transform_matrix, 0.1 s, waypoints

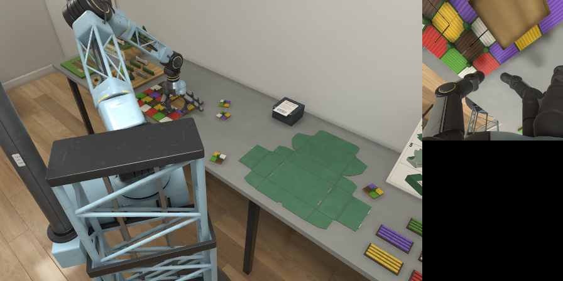R 715 -185 64, 0 0 -100, -16 -99 0, 34, tips 0 -30 176, 30 123 158, 0 27 178, -30 124 158. Base. Camera -589 -61 999, 73 -17 -66, -24 -97 -2
matrix: 0.988 -0.155 0.004 0.715 -0.155 -0.988 0.004 -0.185 0.003 -0.004 -1.000 0.064; gripper: 0.034; thumb: 0.000 -0.030 0.176; index: 0.030 0.123 0.158; middle: 0.000 0.027 0.178; ring: -0.030 0.124 0.158
base: 0.000 0.000 0.000

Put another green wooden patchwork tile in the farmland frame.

matrix: 0.981 -0.194 -0.007 0.651 -0.194 -0.981 0.004 -0.209 -0.008 -0.003 -1.000 0.064; index: 0.030 0.125 0.157; ring: -0.030 0.123 0.158
